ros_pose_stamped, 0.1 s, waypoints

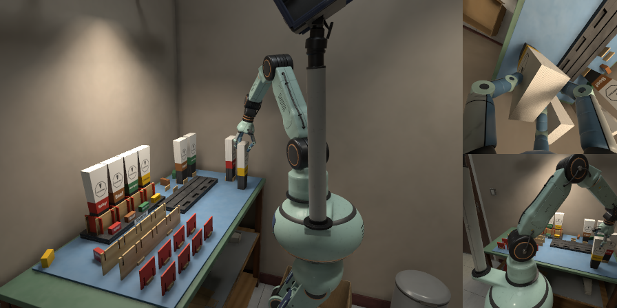R 363 -415 243, 21 1 -98, 98 0 21, 37, tips 0 -39 147, 14 14 143, -15 14 143. Base. Camera -99 1122 693, 31 -91 -29, -95 -32 1
pose: {position: {x: 0.3631, y: -0.4153, z: 0.2434}, orientation: {x: 0.702, y: 0.704, z: 0.079, w: 0.071}}
gripper: {position: 0.0369}
thumb: {thumb_x: 0.0000, thumb_y: -0.0393, thumb_z: 0.1466}
index: {index_x: 0.0143, index_y: 0.0139, index_z: 0.1434}
middle: {middle_x: -0.0146, middle_y: 0.0138, middle_z: 0.1433}
base: {forward: 0.0000, left: 0.0000, turn_left: 0.000}

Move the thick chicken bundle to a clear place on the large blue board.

pose: {position: {x: 0.3628, y: -0.4152, z: 0.2443}, orientation: {x: 0.702, y: 0.704, z: 0.079, w: 0.071}}
gripper: {position: 0.0831}
thumb: {thumb_x: 0.0000, thumb_y: -0.0479, thumb_z: 0.1469}
index: {index_x: 0.0424, index_y: 0.0254, index_z: 0.1466}
middle: {middle_x: -0.0423, middle_y: 0.0254, middle_z: 0.1465}
base: {forward: -0.0006, left: -0.0001, turn_left: 0.000}
